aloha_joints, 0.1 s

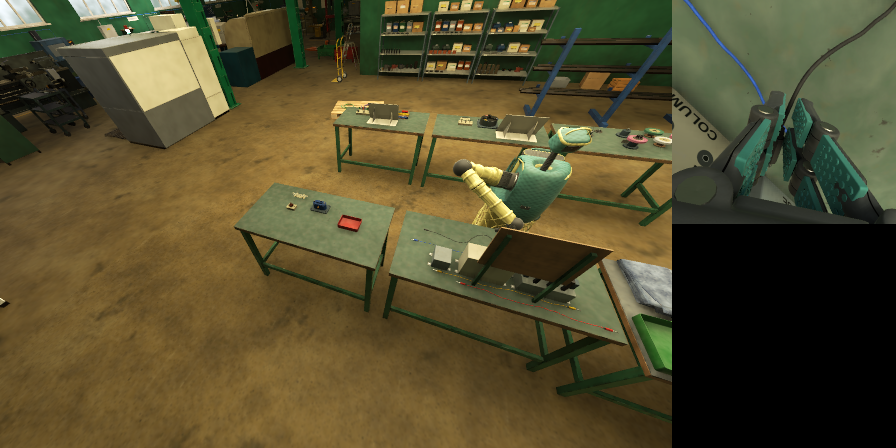R joints 127 39 51 121 -72 -61 24, 630 -117 950, 5 6 -100, -70 71 0, 11. Torso joints 587. Base. Camera 1986 -593 2300, -58 -37 -73, -47 88 -6
[2.225, 0.673, 0.882, 2.110, -1.263, -1.060, 0.422, 0.09, 0.587, 0.000, 0.000, 0.000]

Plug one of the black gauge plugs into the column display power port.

[2.255, 0.735, 0.828, 2.102, -1.270, -1.076, 0.500, 0.00, 0.586, 0.000, 0.000, 0.000]
